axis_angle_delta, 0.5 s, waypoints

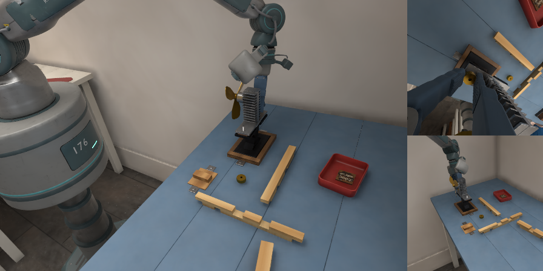R 665 206 922, -7 -24 -97, 1 -97 24, 22. Base. Camera 733 -509 1340, -28 77 -58, 96 25 -12

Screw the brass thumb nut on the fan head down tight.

position: -0.6 0.3 -0.2; rotation: -0.01 -0.02 -1.00 41.4; gripper: 0.9
base: 0.0 0.0 0.0
